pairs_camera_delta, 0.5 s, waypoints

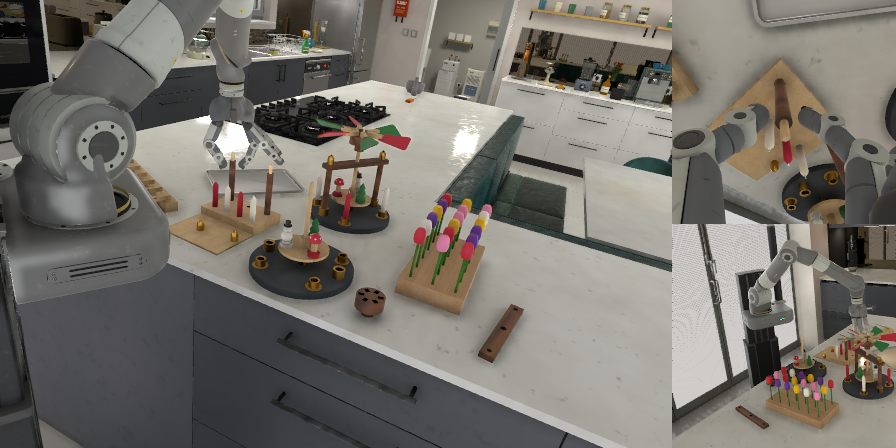R -276 -170 1268, -9 89 45, 96 -4 27, 28, tips 0 -27 176, 30 125 157, 0 25 178, -30 122 159. Base. Camera 569, 14 -89 -43

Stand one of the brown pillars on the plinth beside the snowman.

position x=+0 y=+0 z=+0 grip=-17 thumb thumb_x=+0 thumb_y=+8 thumb_z=+0 index index_x=+0 index_y=-1 index_z=+0 middle middle_x=+0 middle_y=-10 middle_z=+0 ring ring_x=+0 ring_y=+2 ring_z=-2 | base forward=+0 left=+0 turn_left=+0.0
